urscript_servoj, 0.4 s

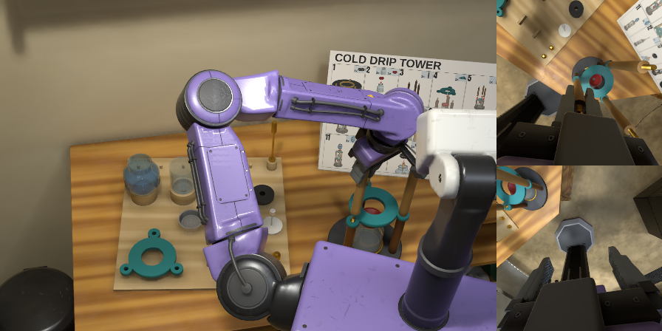R joints 146 42 68 122 101 104 -142, 342 -109 409, 0 0 -100, 0 -100 0, 94. L joints 129 33 63 113 -43 -100 153, 457 131 309, 16 20 -97, 78 -62 0, 19. Torso joints 814. Base. Camera -529 100 1377, 65 17 -74, 28 -96 2
servoj([2.5532, 0.7251, 1.1935, 2.1247, 1.7650, 1.8191, -2.4812]) # right
rq_move(0) # right
servoj([2.2526, 0.5816, 1.0956, 1.9728, -0.7589, -1.7454, 2.6659]) # left
rq_move(204) # left
set_torso([0.814])
set_base([0.000, 0.000, 0.0000])

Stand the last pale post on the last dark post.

servoj([2.2335, 0.5796, 1.0799, 1.9843, -0.7989, -1.7126, 2.6667]) # left
rq_move(230) # left
set_base([0.000, 0.000, 0.0003])
